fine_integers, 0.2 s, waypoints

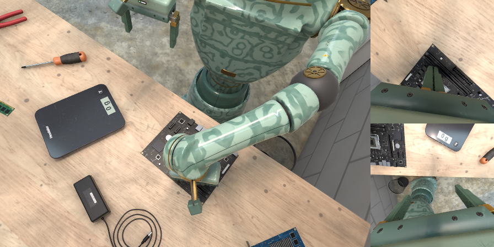R 345 -222 207, 0 0 -100, 0 -100 0, 110. L 600 27 23, -4 26 -97, 16 -95 -26, 2. Camera 733 -18 642, -40 -8 -91, -35 93 8
34533,-22235,20732,-31412,-7,7,11000,60034,2714,2287,-28706,-2314,256,150

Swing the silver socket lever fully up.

34641,-22261,20692,-31413,-9,16,11000,60105,2702,1737,-28687,-2215,267,252
